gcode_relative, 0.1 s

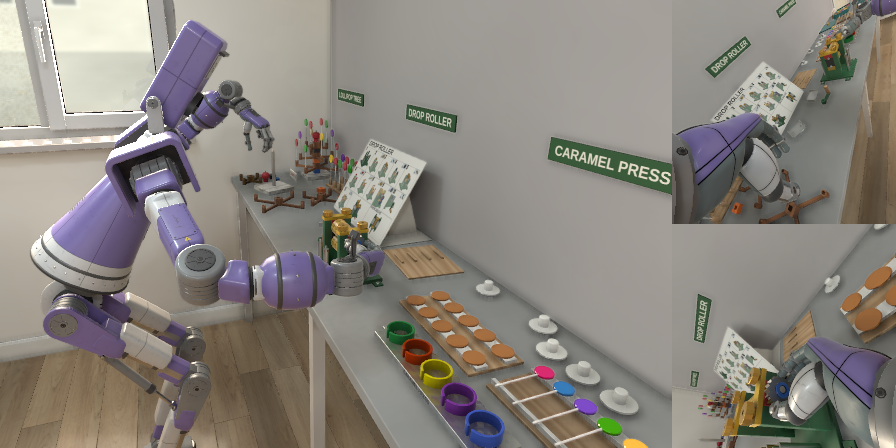R 535 -337 129, 0 100 0, 94 0 -34, 35, tips 15 22 124, 23 73 125, 5 72 125, -10 43 55. L 422 347 251, 0 1 -100, -77 64 0, 46, tips 15 -16 125, 24 -77 125, 6 -78 125, -10 -40 66. Base. Camera 112 -1348 592, 32 88 -35, 94 -34 1

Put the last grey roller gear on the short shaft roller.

T1 G91 G1 X-0.6 Y0.4 Z0.6 A0.0 B0.0 C0.0 S19.9
T1 M100 (thumb) -1.2 -10.3 6.2
T1 M100 (index) 0.6 6.6 2.2
T1 M100 (middle) 0.6 5.8 3.4
